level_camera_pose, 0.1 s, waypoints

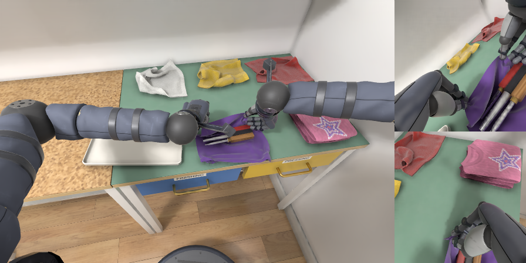R 182 487 450, -45 78 44, 89 42 16, 0, tips 15 34 124, 23 45 124, 4 46 125, -12 47 122, -28 49 110. L 22 481 414, 12 95 28, -17 29 -94, 0, tips 15 -43 125, 23 -52 126, 4 -46 125, -13 -47 122, -28 -49 110. Base. Head 5 52. Camera 1343, 0 79 62, 100 0 0
R546622363455578544589542516000t500500500i500500500m500500500r500500500l500500500 L505620354512595528483529406000t500500500i500500500m500500500r500500500l500500500 B500500500 E500500

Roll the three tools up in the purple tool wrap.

R546622361455576547589543516000t502517494i497492497m501496498 L505621349512593534486536408000t503476491i497515494m501505497r500499500 B499500500 E497498
